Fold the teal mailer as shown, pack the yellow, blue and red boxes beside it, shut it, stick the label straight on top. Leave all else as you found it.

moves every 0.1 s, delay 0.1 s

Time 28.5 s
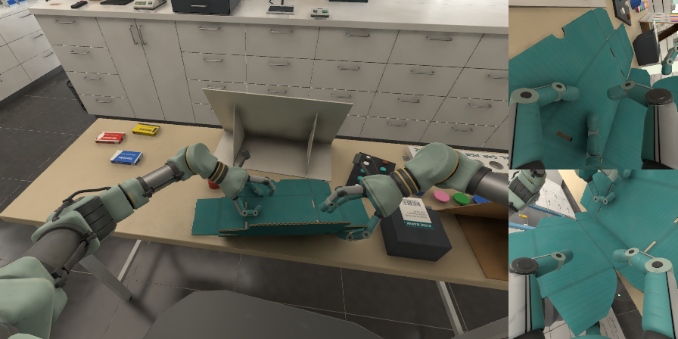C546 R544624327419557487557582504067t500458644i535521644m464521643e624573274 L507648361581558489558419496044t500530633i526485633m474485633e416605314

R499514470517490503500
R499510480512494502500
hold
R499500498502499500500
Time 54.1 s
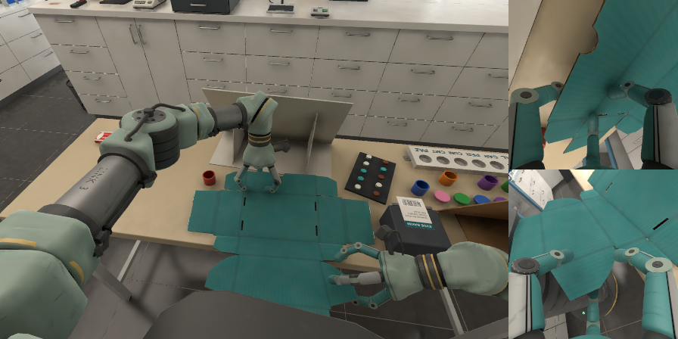C546 R548638300419557516558571539067t500459644i536520644m464521644e638578241 L502643368500597476582487445044t500530633i527485633m474485632e453570334

R523496501499501500500t500500499
R513490516493504501500 L498499499
R501483533486507502500
R491481542482510502500e489494543
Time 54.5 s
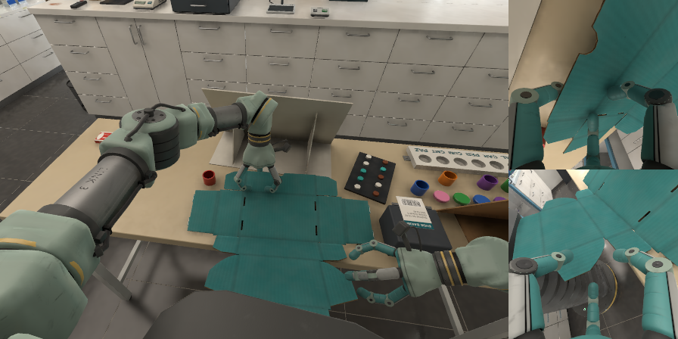C546 R554635305419557515558575531066t500459643i536520644m464521644e638577242 L502643369500597476582487445044t500530633i527485633m474485632e453570334

R486484542480511502500
R482490536480511502500
R480494531480511502500
R477498527480511502500
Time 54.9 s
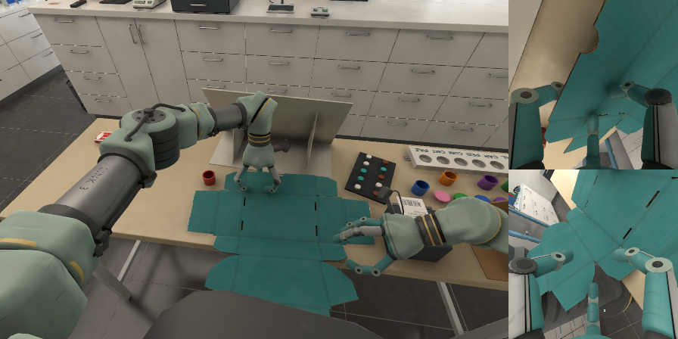C546 R549631319419558511559581504067t500459643i536520644m464521644e634575256 L502643368500597476582487445044t500530633i527485633m474485632e453570334

R476500525480511502500
R474502524481511502500
R474504523481511502500
R473504522481511502500
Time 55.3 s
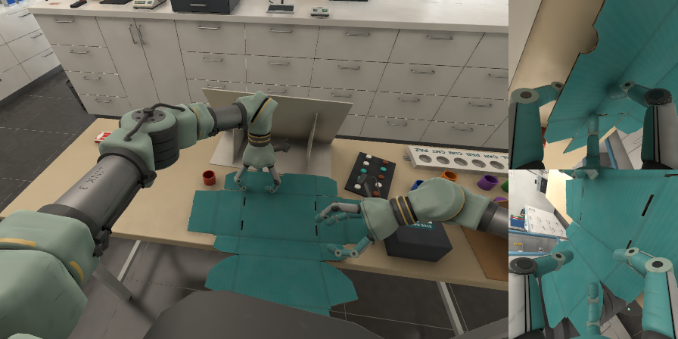C546 R540632328419558507555580476067t500459643i536520644m464521644e626576268 L502643368500597476582487445044t500530633i527485633m474485632e453570334

R474504522480511502500
R475502524480511501500
R476503524482510501500
R477510518488507501500
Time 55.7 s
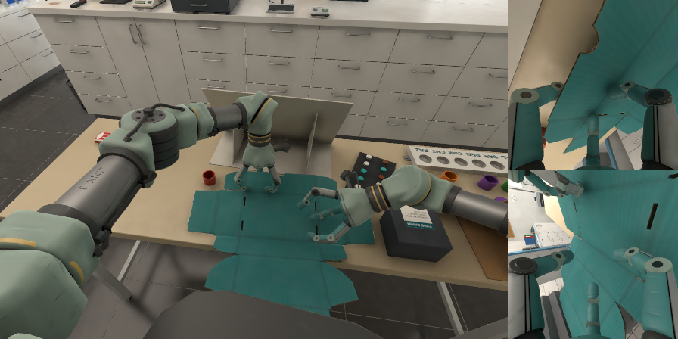C546 R531634337418558504548572450067t500459643i536520644m464521644e618577279 L502643368500597476582487445044t500530633i527485633m474485632e453570334

R478519508
R485521501
R492518499
R498515499i501502500
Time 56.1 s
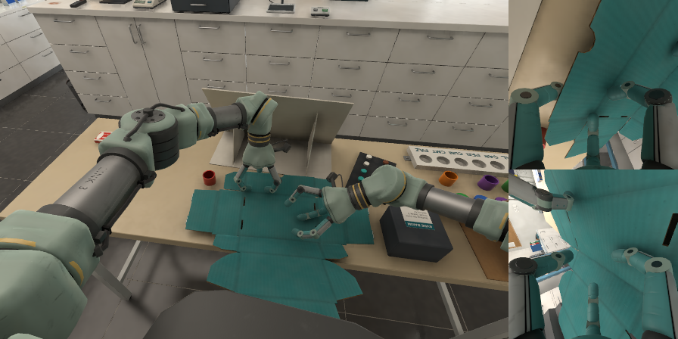C546 R526640339418557504546569445064t500459643i533517643m464521644e612582282 L502643368500597476582487445046t500530633i528483634m474485632e453570334

R499515498 Li498502498
R498515497i505506501
R497516497i507509502 Li496504497
R496516496i510512503 Li496505496
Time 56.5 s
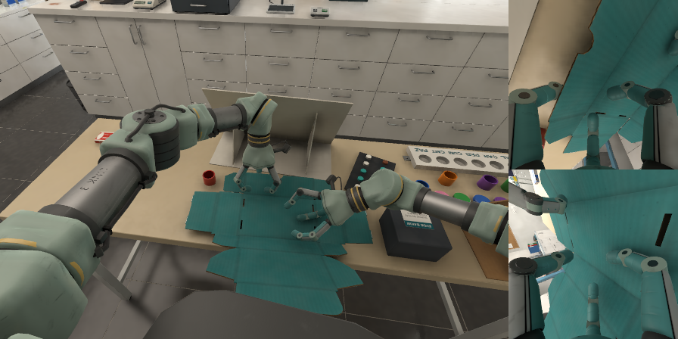C546 R526643340419558505547570446060t500459643i529512641m464521644e612583283 L502644368500597476582486445047t500530633i529482635m474485632e453570334

R496515496t500500501i511513503 Li495506496
R497512496i513515503 Li495506496
Ri516517503 Li495506495
Ri518519503 Li495506495
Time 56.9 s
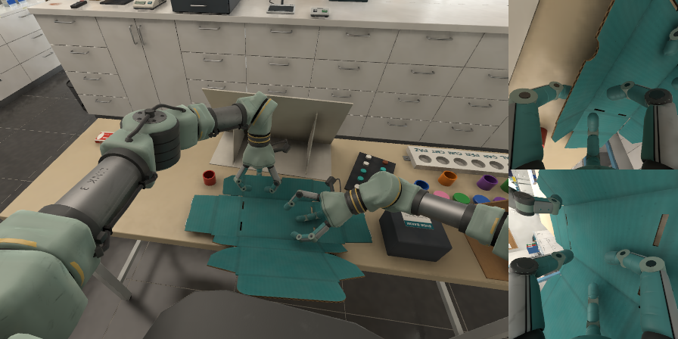C546 R527644341419559506547570446059t500459644i527511641m464521644e611584283 L502643369500597476583487445046t500530633i528483634m474485632e453570334

R497511496497499502500i519521503 Li495506495
Ri521523503 Li495506496
Ri523524503
Ri524526502
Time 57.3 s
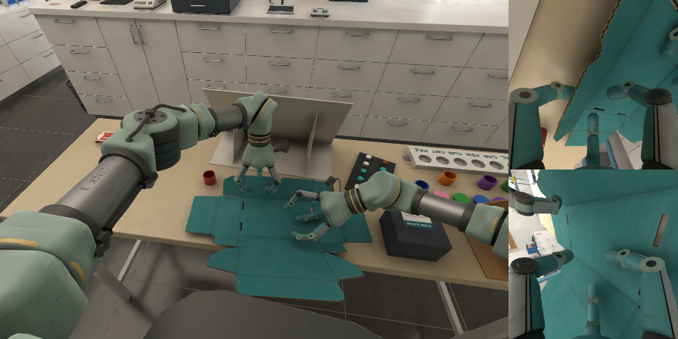C546 R526644341419559505547569446060t500459644i529513643m464521644e611584283 L502643369500597476582486445044t500530633i527485632m474485632e454570334

R498510496i524526501
Ri525527500 Li495504497
Ri525528499 L500497497501500498500
R499512496i526528498 L500496493502499494500
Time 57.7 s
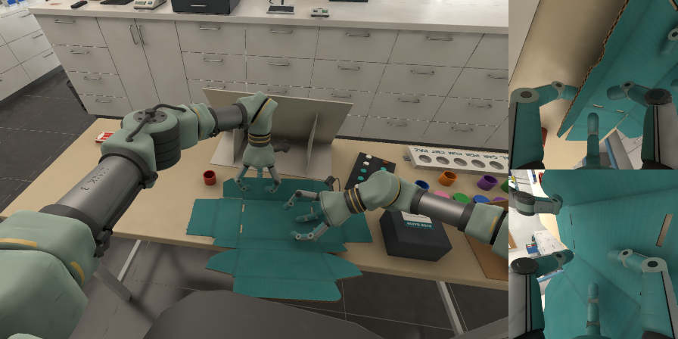C546 R526644341419559505547570446062t500459644i531516644m464521644e611584284 L503643369500597476582486445044t500530633i526486632m474485632e453570334

L499495490503498490500e467510499
Ri527528497 L499495488504497488500i495503497
Ri527528497 L499494485504498488500
Ri527528497 L499494480504498489500
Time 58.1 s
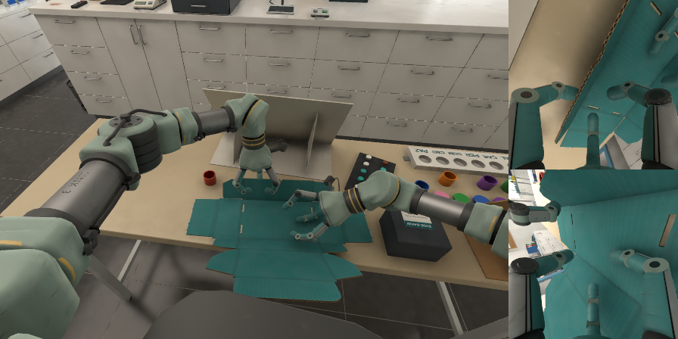C546 R526644341419559505548570446064t500459644i532518644m464521644e611584284 L503642365513597481582478446044t500530633i526486632m474485632e441574334

Ri527528496 L499494476503499491500
Ri528528496 L499496473502499493500i496503498
Ri528529496 L498499473
Ri529529496 L498504474499500498500i496502499
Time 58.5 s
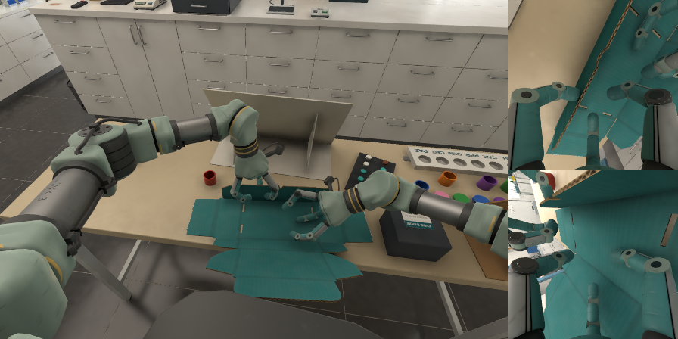C546 R526644341419559505548570446064t500459644i533519644m464521644e611584284 L503640357523596485580473447044t500530633i526486632m474485632e429577331

L499508475
L499511476497500500500
Ri529529496 L499512479
Ri530530496
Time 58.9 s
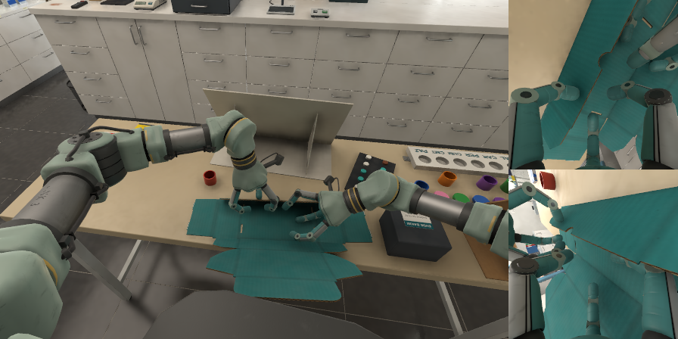C546 R526644341419559505548570446064t500459644i533519644m464521644e611584284 L502643350523596483580471447044t500530633i526485632m474485632e426580330

Ri530530495 L499505493i495502499
Ri531530495
hold
Ri531530495
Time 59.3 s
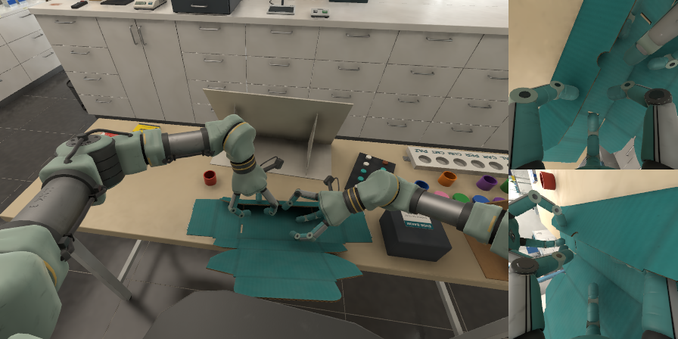C546 R526644341419559505548570446065t500459644i533519644m464521644e611584284 L502643349524596483580471447045t500530633i528485632m474485632e425580330

Ri532530495 Li493502499
Ri532531495
hold
Li492502499
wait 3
Ri533531495 Li491503499
hold
hold
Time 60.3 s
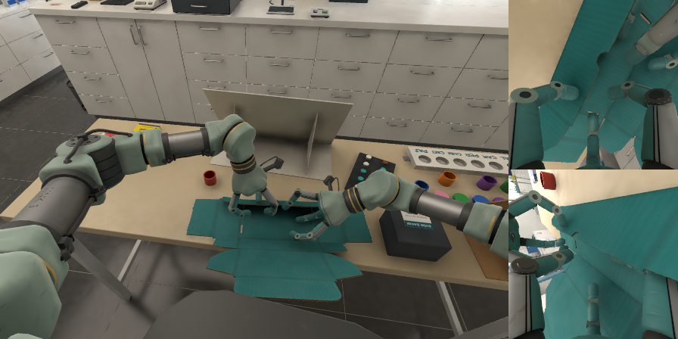C546 R526644341419559505548570446065t500459644i534519644m464521644e611584284 L502643349524596483580471447045t500530633i527485633m474485632e425580330

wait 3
Ri534532495
Li491502498
hold
Ri533532494 L500502500
L500496509499500501500
L501492518500500501500
L501491527502500500500
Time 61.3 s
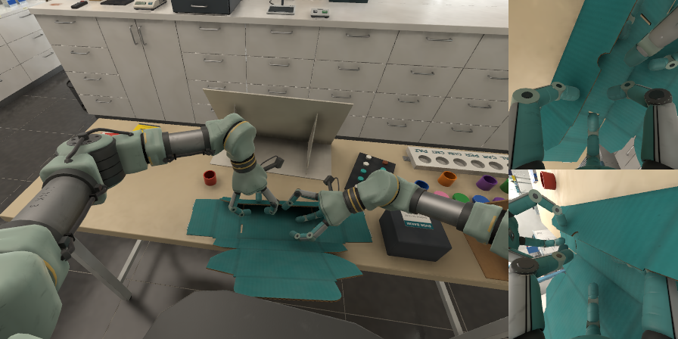C546 R526644341419559505547570446065t500459644i534520644m464521644e611584285 L502642351523596483580471447042t500530633i522486632m474485632e427578331

L502495530501500502500
L503501532499500505500i500499500
L503502527497500506500i502499501
L502502517i504499501
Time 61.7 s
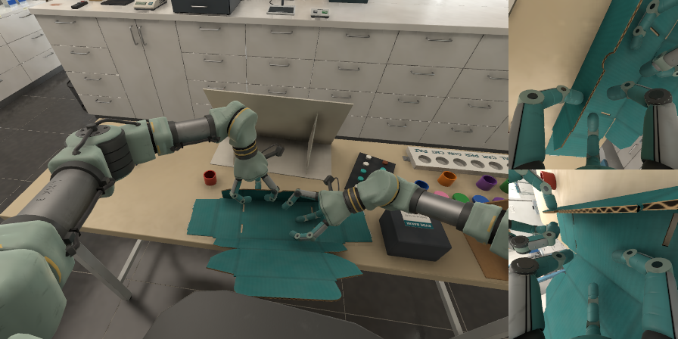C546 R526644341419559505547570446065t500459644i534520644m464521644e611584285 L503641361520597483580474447040t500530633i519486631m474485632e435575333

L501500507499500502500i505499501
Li505499501
hold
hold
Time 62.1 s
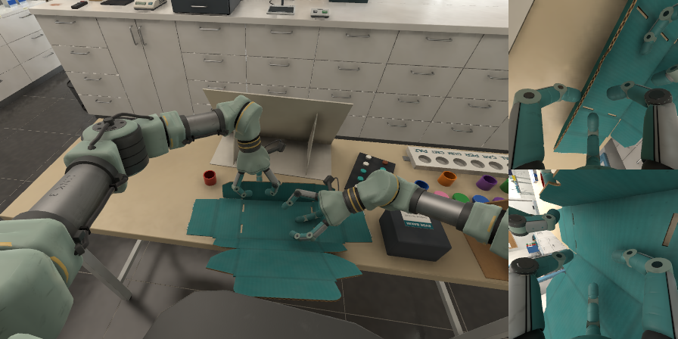C546 R526643341419559505547570446065t500459644i534520644m464521644e611584285 L503641364517597481581475447043t500530633i524485632m474485632e437574334

hold
Li501500500
L501501502
hold
L501501502
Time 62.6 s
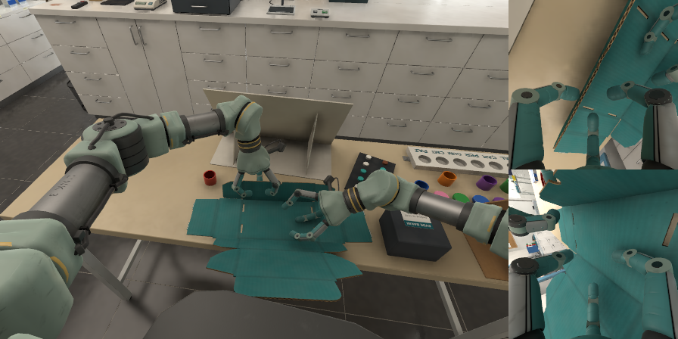C546 R526643341419559505547570446065t500459644i534520644m464521644e611584285 L503641364517597482581475447044t500530633i526485633m474485632e438574334

L501500501
hold
hold
L500492501
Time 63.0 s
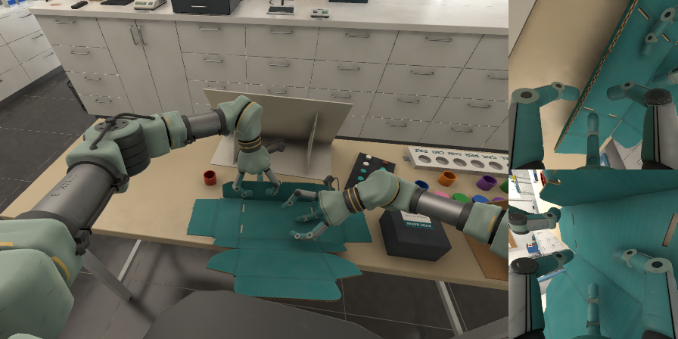C546 R526644341419559505547570446065t500459644i534520644m464521644e611584285 L504641365517597482581475447044t500530633i526485633m474485632e438574334

L500485502
L500480503
L501480503500499501500
L502486502498493502500
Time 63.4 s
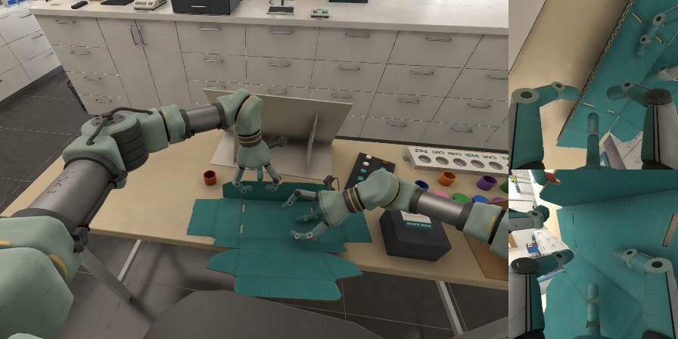C546 R526643341419559505547570446065t500459644i534520644m464521644e611584285 L504636365517597482581476447044t500530633i526485633m474485632e438571335

L504493502497485503500
L505499501496480504500
L505500501496478505500
L505500501496478505500
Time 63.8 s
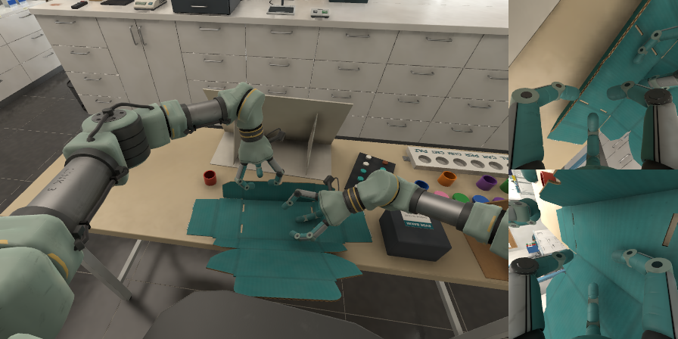C546 R526643341419559505547570446065t500459644i534520644m464521644e611584285 L505634366517597481591478466044t500530633i526485633m474485632e439570335

L505500501496478505500
L505500501496479505500
L505500501496479505500e508506499
L505500501496478504500
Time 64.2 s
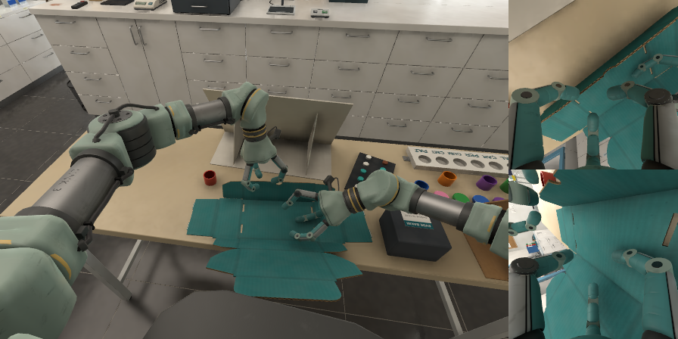C546 R526643341419559505547570446065t500459644i534520644m464521644e611584285 L507634366516597481598483493044t500530633i526485633m474485632e442571335

L505501501496478504500
L505500501496478505500
L505500501496479505500
L505500501496478505500
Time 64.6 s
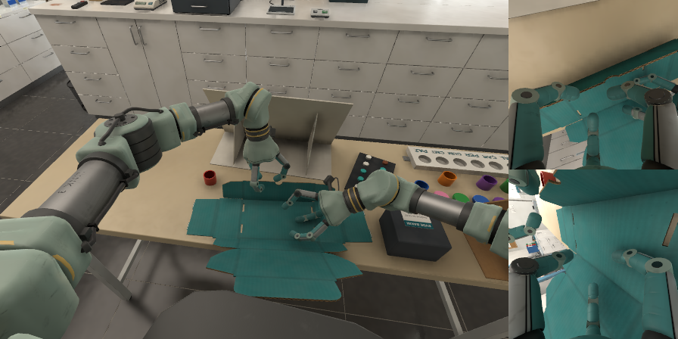C546 R526643341419559505547570446065t500459644i534520644m464521644e611584285 L508634366516597480597489521044t500530633i526485633m474485632e444572335

L505500501496478505500
L505500501497478505500
L505500501497479505500
L505500501496479504500
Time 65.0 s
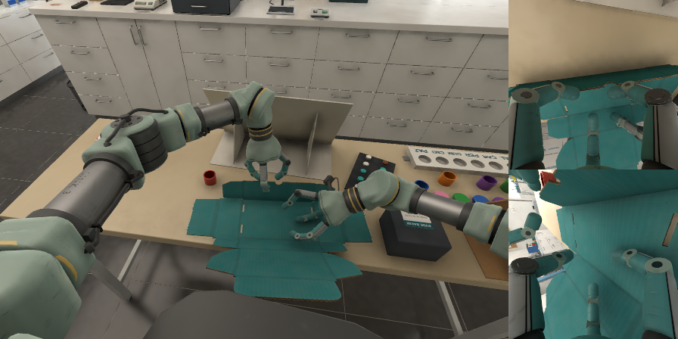C546 R526643341419559505547570446065t500459644i534520644m464521644e611584285 L510634367515597480588496547044t500530633i526485633m474485632e446573335

Ri533531494 L505500501496478504500
L505500501496478504500
L505500501496478505500
L505500501496479505500
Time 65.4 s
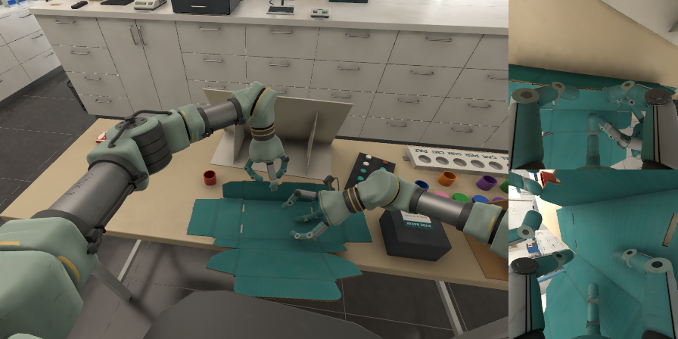C546 R526643341419559505547570446065t500459644i534520644m464521644e611584285 L512634367516597479572503569044t500530633i526485633m474485632e448574335

L505500501496479505500
L505501501496478505500
L505501501496478505500
L505500500496478505500
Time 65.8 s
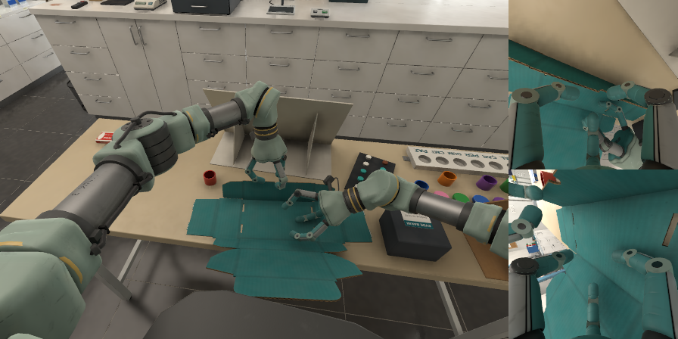C546 R526643341419559505547570446065t500459644i534520644m464521644e611584285 L513635367515596479551511586044t500530633i526485633m474485632e451575334

L504500501496479504500
L504500501496478504500
L504500501496478504500
L505500501496478505500e509506498
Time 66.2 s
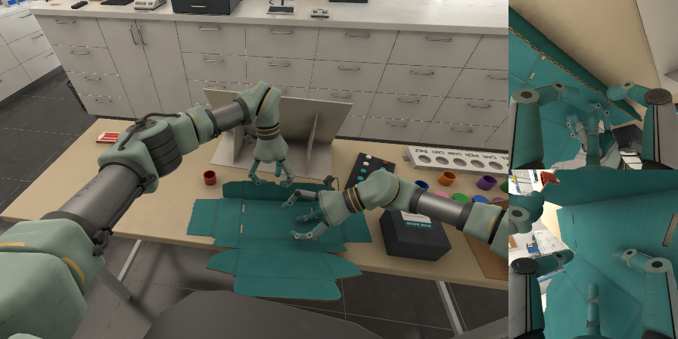C546 R526643341419559505547570446065t500459644i534520644m464521644e611584285 L515635367516596478525517595044t500530633i526485633m474485632e453575334

L505501501497480505500
L505510498498486503500
L505519496
Ri533532494 L505527494
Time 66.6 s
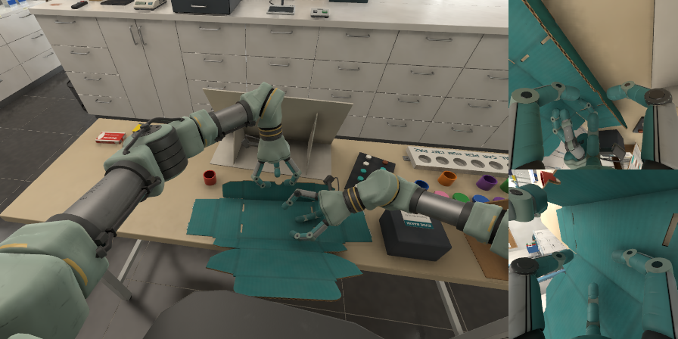C546 R525643341419559505547570446065t500459644i534520644m464521644e611584285 L517638367516596478505521598044t500530633i526485633m474485632e455579333

L505526495
L503518496
hold
L500502500
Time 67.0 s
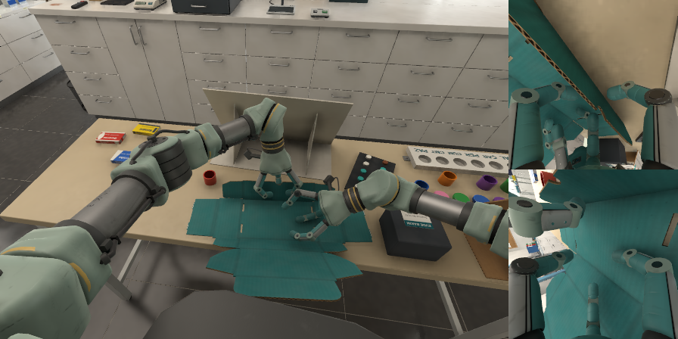C546 R526643341419559505547570446065t500459644i534520644m464521644e611584285 L518644365516596478506521598044t500530633i526485633m474485632e456583332

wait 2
Lt500495499i496502500m503502500
Lt500494499m504502500
Lt500495500i496502500
Lt500497500i496503500m504502500
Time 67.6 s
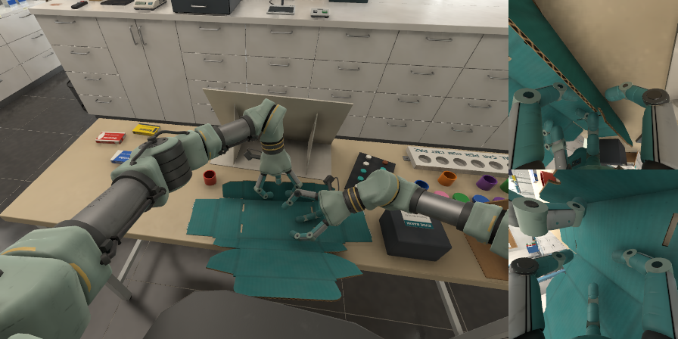C546 R526643341419559505547570446065t500459644i534520644m464521644e611584285 L518645365516596479506521598036t500525632i523487633m477486632e456583332

Lt500497500i496503500m504502500
Li496502500m504503500
Lt500497500i496502500m504503500
Lt500497500i496502500m504502500
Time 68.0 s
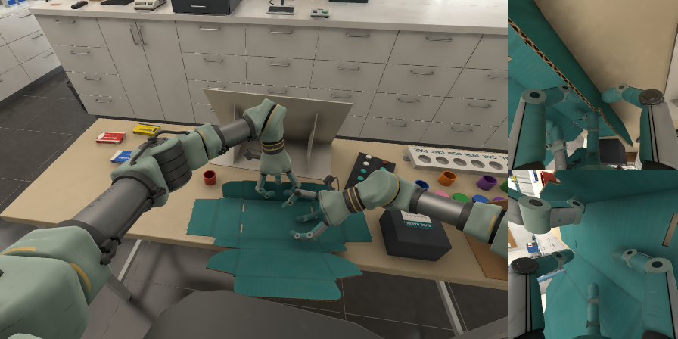C546 R526643341419559505547570446065t500459644i534520644m464521644e611584285 L518645365516596479506521598027t500522632i519489633m481489632e456583332

Lt500497500i496502500m504502500
Lt500496500i496502500m504502500
Lt500496500i496503500m504502500
Lt500496500i496503500m504502500
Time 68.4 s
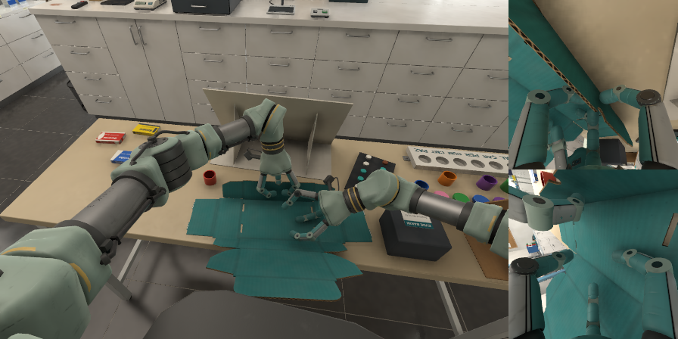C546 R526643341419559505547570446065t500459644i534520644m464521644e611584285 L518645365516596479506521598018t500518633i514492633m486491632e456583332

Lt500496500i496503500m504503500
Lt500501500i495502500m504503500
Li495502500m504503500
Li495502500m504502500
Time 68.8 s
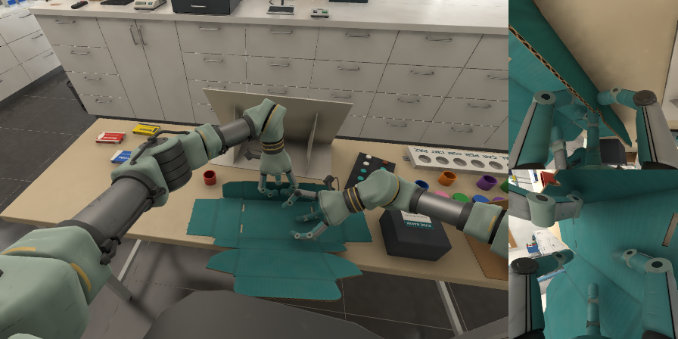C546 R526643341419559505547570446065t500459644i534520644m464521644e611584285 L518645365516596479506521598009t500516633i509495633m490494632e456583332

Li495503500m504502500
Lm504502500
Lt500497499i497502497m503501498
Lt500492496i491505492m509505493
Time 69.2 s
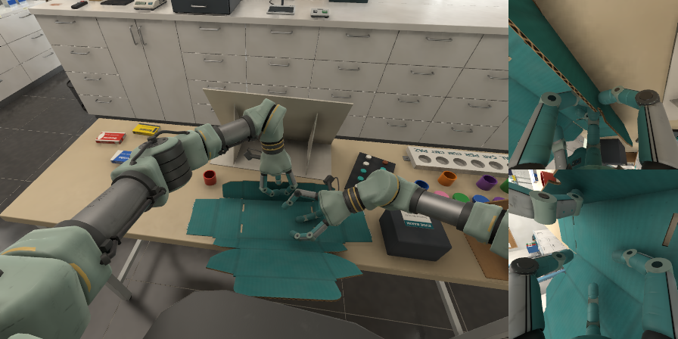C546 R526643341419559505547570446065t500459644i534520644m464521644e611584285 L518645365516596479506521598004t500516633i506498634m493497633e456583332

Lt500494500i498500499m504501499
Lt500496497i492504494m507503495
Lt500491493i485508487m514507488
Lt500487489i479511479m519510481
